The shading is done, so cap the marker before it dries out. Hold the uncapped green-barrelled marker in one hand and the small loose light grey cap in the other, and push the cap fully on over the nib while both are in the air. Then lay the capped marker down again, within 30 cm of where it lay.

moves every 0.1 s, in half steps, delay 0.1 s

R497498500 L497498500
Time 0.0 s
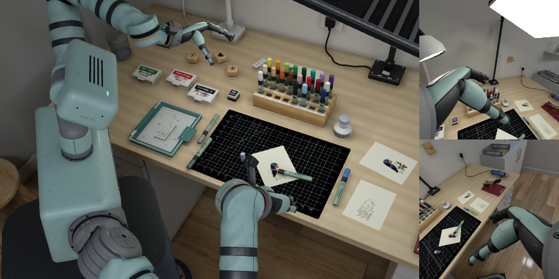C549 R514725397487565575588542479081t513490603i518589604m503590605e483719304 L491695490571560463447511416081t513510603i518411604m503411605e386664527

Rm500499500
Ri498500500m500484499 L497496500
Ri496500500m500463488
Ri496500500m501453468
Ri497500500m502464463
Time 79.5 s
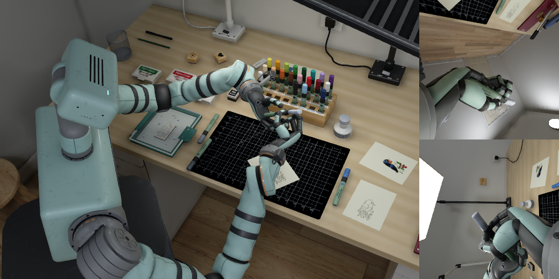C549 R530719456497444583581546535005t515526590i515548591m506538553e477772360 L525725458551445434506425566025t513480605i518442605m503441605e437760517

hold
hold
L499494498
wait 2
Lt500497500i500503500m500502500
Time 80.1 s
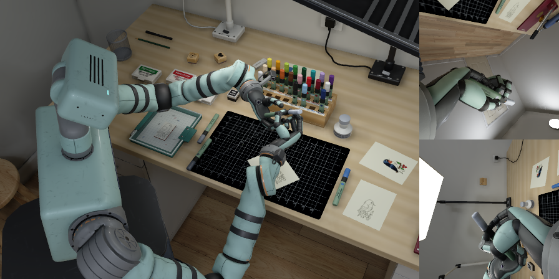C549 R530719456496444583582546535004t515526590i515548591m506538553e477772360 L526725458551445434506425566025t513479605i518442605m503441605e437759517

Lt500495500i500505500m500505500
Lt500495500i500505500
Lt500495500i500506500m500505500
Lt500495500i500506500m500505500
Lt500495500i500506500m500505500
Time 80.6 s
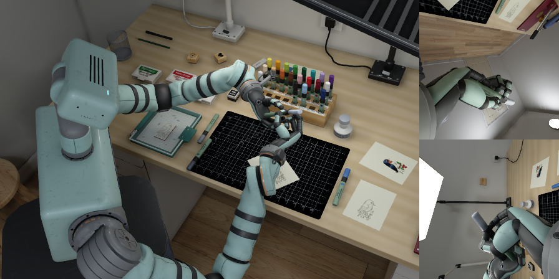C549 R530719456496444583582546535004t515526590i515548591m506538553e477772360 L526725458551445434506425566014t513474605i518448606m503447605e437759517

Lt500495500i500506500m500505500
Lt500495500i500501499m500505500
Lt500500499m500505500
Lt500495498i499506498m500501499
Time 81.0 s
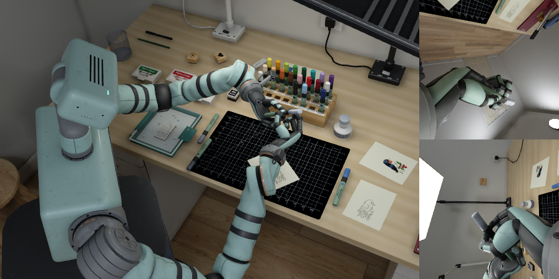C549 R530719456496444583582546535004t515526590i515549592m506538553e477772360 L526725458551445434506425566007t513471605i518450606m503452606e437759517

Lt501489496i499511497m500502498
Lt501485495i499512496m500503497
Lt501488496i499510497
Lm501503499
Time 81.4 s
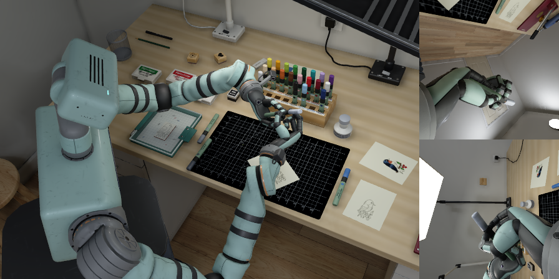C549 R530719456496444583582546535004t515526590i515549592m506538553e477772360 L526725458551445434506425566005t513470604i518452606m503452605e437759517

hold
Li499511496
Lt501487496m500504498
Rt500507497i501494497 Lt501485495i499513495m500505498
Rt500502499i500498499
Rt500499500i500501500
Rt500499500i500501500
Rt500498500i500502500
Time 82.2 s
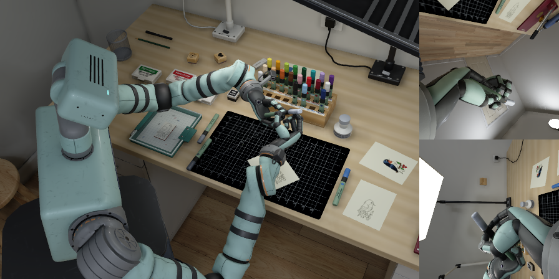C549 R530719456496444583581546535007t515525590i515550592m506538553e477772360 L526725458551445434506425566005t513470605i517452606m503452605e437759517

Rt500497500i500502500
Rt499494500i499507499m500500501
R499496498t498494501m500499504
Rt499498500i499505500m500500505
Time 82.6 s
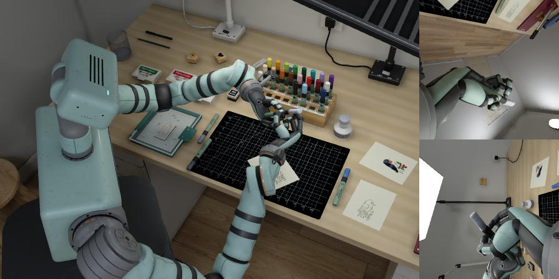C549 R530719456497444583581546535015t515519591i514556591m506538554e477772360 L526725458551445434506425566005t512470605i517452606m503452605e438759517

Rt500502500m500500505
Rm500500505
hold
Rm500499503
